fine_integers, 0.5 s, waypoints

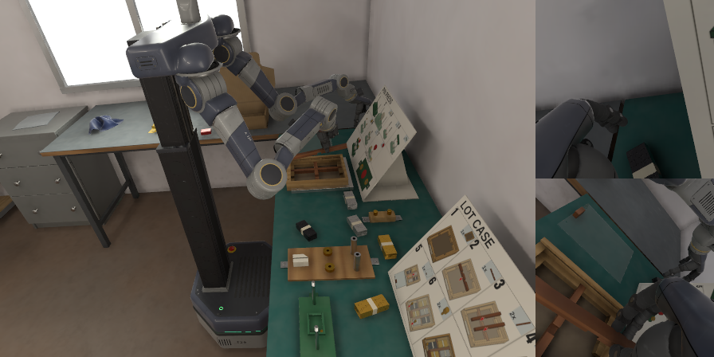R 430 -8 154, 16 4 -99, 0 100 4, 9, tips 15 35 125, 24 59 125, 6 59 126, -10 43 56, -22 42 51. L 638 355 73, 9 -11 -99, -86 -50 -2, 93, tips 15 7 125, 24 -101 125, 7 -101 125, -10 -40 66, -22 -39 59. Base. Camera 338 -1096 782, -10 82 -56, 99 5 -12
42968,-797,15398,67,29789,592,945,1455,3454,12450,2375,5905,12523,602,5892,12564,-1043,4323,5565,-2215,4179,5083,63819,35487,7285,26752,-15376,1972,9299,1486,691,12459,2392,-10100,12549,678,-10115,12518,-988,-3998,6581,-2150,-3940,5940,0,0,0

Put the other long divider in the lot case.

42198,1164,8665,87,29771,646,0,1506,4646,12066,2301,5436,12397,547,5294,12260,-1018,4265,5574,-2144,4094,5162,63823,35470,7289,26752,-15379,1972,9286,1491,683,12462,2388,-10096,12551,675,-10130,12517,-990,-4009,6536,-2136,-3962,5910,-7,0,1
